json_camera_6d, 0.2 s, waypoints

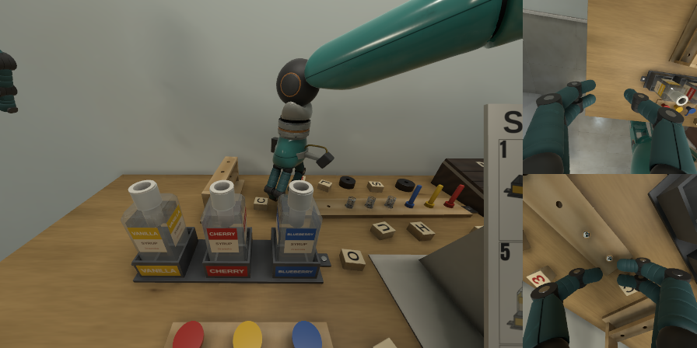R 60 52 409, 0 86 50, -62 39 -68, 18, tips 0 -18 129, 12 17 131, -12 17 131. L -367 -96 225, 0 87 50, 100 -4 7, 40, tips 0 29 145, 12 -28 147, -12 -28 146. Base. Head 0 30. Camera 287, 0 -87 -50
{"right": {"position": [0.060, 0.052, 0.409], "rotation": [0.788, 0.313, -0.530, -0.616, 0.394, -0.683], "gripper": 0.018, "thumb": [0.000, -0.018, 0.129], "index": [0.012, 0.017, 0.131], "middle": [-0.012, 0.017, 0.131]}, "left": {"position": [-0.367, -0.096, 0.225], "rotation": [-0.077, -0.494, 0.866, 0.997, -0.039, 0.067], "gripper": 0.040, "thumb": [0.000, 0.029, 0.145], "index": [0.012, -0.028, 0.147], "middle": [-0.012, -0.028, 0.146]}, "base": [0.000, 0.000, 0.000], "head": [0.000, 0.519]}

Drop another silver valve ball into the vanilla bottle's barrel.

{"right": {"position": [0.061, 0.065, 0.415], "rotation": [0.788, 0.319, -0.527, -0.616, 0.389, -0.685], "gripper": 0.016, "thumb": [0.000, -0.017, 0.129], "index": [0.012, 0.016, 0.131], "middle": [-0.012, 0.016, 0.131]}, "left": {"position": [-0.367, -0.096, 0.225], "rotation": [-0.078, -0.494, 0.866, 0.997, -0.039, 0.067], "gripper": 0.040, "thumb": [0.000, 0.029, 0.145], "index": [0.012, -0.028, 0.147], "middle": [-0.012, -0.029, 0.146]}, "base": [0.000, 0.000, 0.000], "head": [-0.002, 0.519]}
